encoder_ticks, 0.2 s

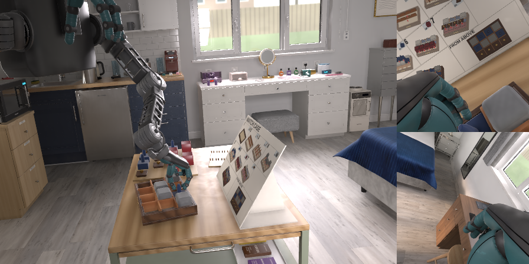R joints 77 67 -49 89 -108 83 -163, 598 -448 606, 0 0 -100, 100 0 0, 96, tips 15 -12 123, 21 106 124, 4 106 125, -13 107 122. L joints 40 6 -84 67 11 -86 112, 480 17 75, -7 0 -100, -76 -65 6, 22, tips 15 -29 125, 24 -65 125, 7 -65 125, -10 -40 66. Torso joints 567. Base. Camera 1032 -936 590, -42 87 -28, 91 41 -7
2921,2806,1491,3065,823,2997,192,96,15,-12,123,21,106,124,4,106,125,-13,107,122,2505,2118,1095,2815,2179,1066,3319,22,15,-29,125,24,-65,125,7,-65,125,-10,-40,66,567,0,0,2048

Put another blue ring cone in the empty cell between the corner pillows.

2920,2806,1491,3065,823,2996,193,96,15,-12,123,21,106,124,4,106,125,-13,107,122,2524,2151,1089,2888,2200,1024,3324,22,16,-29,125,24,-66,125,7,-66,125,-10,-40,65,568,0,0,2048
